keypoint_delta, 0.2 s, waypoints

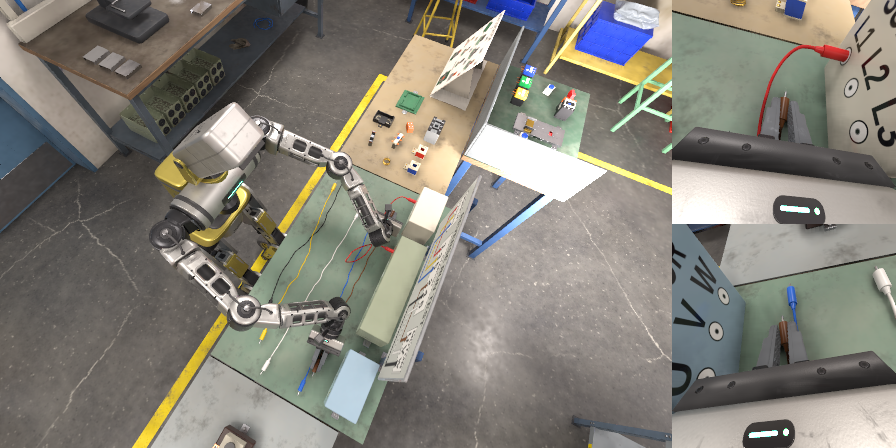R -4 1130 28, -32 56 -76, -92 0 38, 12. L 289 1138 594, 39 56 73, 88 0 -47, 12. Base. Camera 1154, 5 90 43, 100 -5 0

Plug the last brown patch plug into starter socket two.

R500500500489500505511500496 L498484497490500506510500495 B500500500
